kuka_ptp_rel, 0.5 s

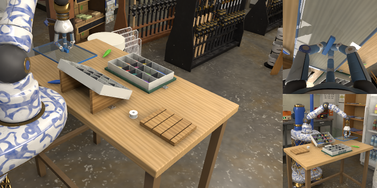R joints -44 46 -3 77 3 57 40, 476 374 76, 0 1 -100, 100 1 0, 7, tips 0 -18 146, 7 5 143, -4 6 145. Torso joints 502. Base. Camera -218 -768 647, 63 56 -53, 69 -72 6

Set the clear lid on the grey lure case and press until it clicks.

PTP_REL {A1 -0.02, A2 -1.34, A3 -0.02, A4 -0.73, A5 -0.09, A6 2.07, A7 0.08}
GRIP(7.3)
SET_middle({middle_x -1.8, middle_y -1.1, middle_z 2.0})
